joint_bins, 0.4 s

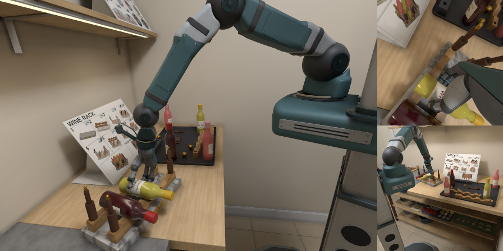R joints -46 58 87 28 126, 460 442 81, -5 65 -76, 19 -74 -65, 44, tips 14 17 124, 21 75 125, 4 76 126. Torso joints 772. Base. Camera -11 713 462, 62 -71 -34, -77 -64 -4

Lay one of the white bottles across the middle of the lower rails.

129 129 126 129 128 76 128 128 128 128 128 128 128 128 128 128 128 128 128
